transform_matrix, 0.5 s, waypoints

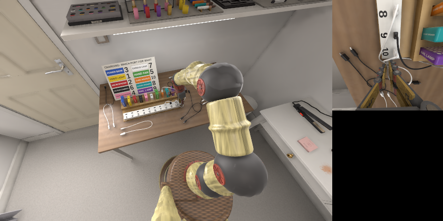R 580 62 59, 6 -20 -98, 96 28 0, 8. Base. Camera 45 193 826, 51 0 -86, 1 -100 0
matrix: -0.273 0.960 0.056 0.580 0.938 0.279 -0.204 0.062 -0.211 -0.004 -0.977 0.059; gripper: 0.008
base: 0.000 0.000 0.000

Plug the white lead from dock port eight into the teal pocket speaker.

matrix: -0.267 0.962 -0.055 0.580 0.952 0.273 0.142 0.061 0.152 -0.014 -0.988 0.059
